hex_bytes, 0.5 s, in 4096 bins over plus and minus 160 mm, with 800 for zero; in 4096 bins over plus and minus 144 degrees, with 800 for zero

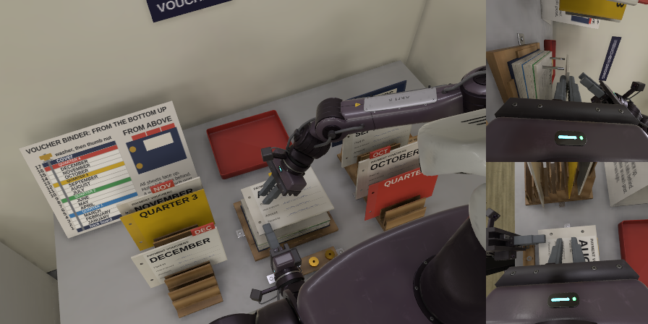R -17 876 503, -54 82 -19, -33 0 94, 16. L -17 927 433, -33 0 94, 0 -100 0, 4. Base. Camera 1034, -7 82 57, 100 9 0

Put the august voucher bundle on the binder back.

800800800800800800D9B8417277FC8007FE818FFF800800800
